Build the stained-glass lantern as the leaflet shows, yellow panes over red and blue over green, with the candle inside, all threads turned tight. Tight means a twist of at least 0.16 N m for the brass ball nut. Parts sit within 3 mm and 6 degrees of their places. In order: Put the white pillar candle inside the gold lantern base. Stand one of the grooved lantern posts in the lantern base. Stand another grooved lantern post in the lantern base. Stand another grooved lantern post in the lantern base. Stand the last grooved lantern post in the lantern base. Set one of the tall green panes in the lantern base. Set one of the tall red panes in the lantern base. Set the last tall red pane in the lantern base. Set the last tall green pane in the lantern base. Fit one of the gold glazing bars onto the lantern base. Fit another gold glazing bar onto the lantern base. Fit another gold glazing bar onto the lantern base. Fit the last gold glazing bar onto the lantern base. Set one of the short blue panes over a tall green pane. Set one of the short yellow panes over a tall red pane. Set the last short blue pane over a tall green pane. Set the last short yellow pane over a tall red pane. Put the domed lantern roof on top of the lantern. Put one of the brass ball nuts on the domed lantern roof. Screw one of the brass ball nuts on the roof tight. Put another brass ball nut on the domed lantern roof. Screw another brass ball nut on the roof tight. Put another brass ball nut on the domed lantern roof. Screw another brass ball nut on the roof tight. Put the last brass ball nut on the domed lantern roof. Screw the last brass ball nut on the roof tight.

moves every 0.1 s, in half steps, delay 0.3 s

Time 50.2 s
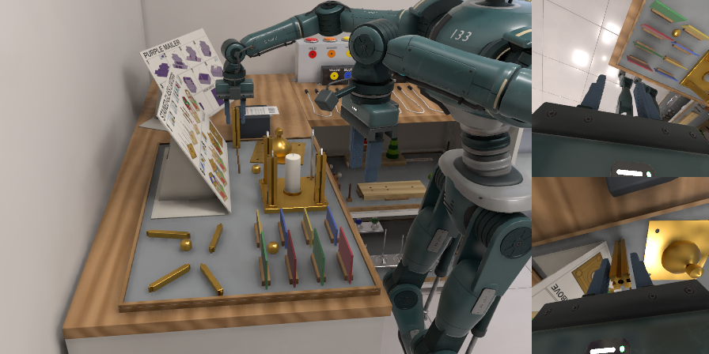C528 R475641618500600500600500510029e545568634 L541597444501600500471500596047e601556401

R500484500
R500464500
R498434499e506464505
R500408500
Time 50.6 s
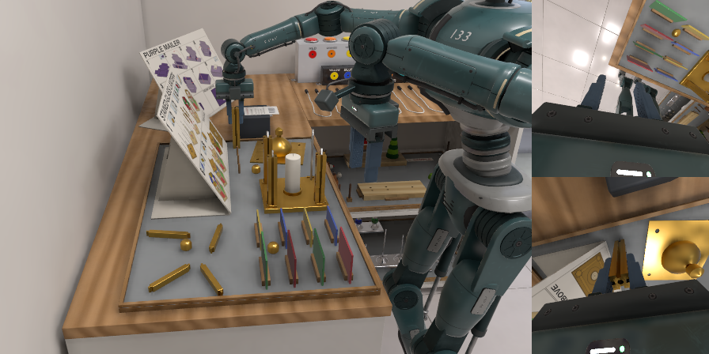C528 R475640618500600500600500510022e545567634 L541597444501600500471500596047e601556401

R500412500
R500438500
R500468500
hold
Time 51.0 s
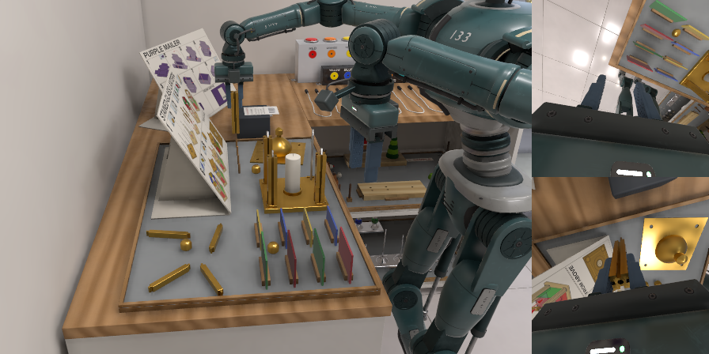C528 R475624618499600500600501510022e547560636 L541597444501600500471500596047e601556401

R500498500
hold
hold
hold
